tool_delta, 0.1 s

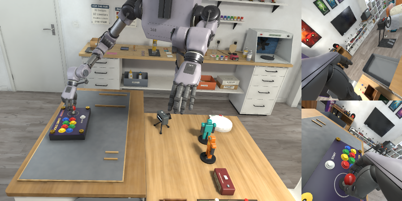R -445 746 1192, 1 100 1, -16 1 -99, 29, tips 15 25 124, 22 69 126, 5 68 125, -12 41 58, -27 39 53. L 121 361 659, 0 100 0, 40 0 91, 96, tips 15 12 123, 26 -105 124, 5 -106 125, -16 -106 122, -40 -102 103. Base. Camera 1723, 3 48 87, 100 -7 0

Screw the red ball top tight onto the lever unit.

R500500500499499540485t501506499i500495499m500496499r500500500l500500501 L500500500 B500500500
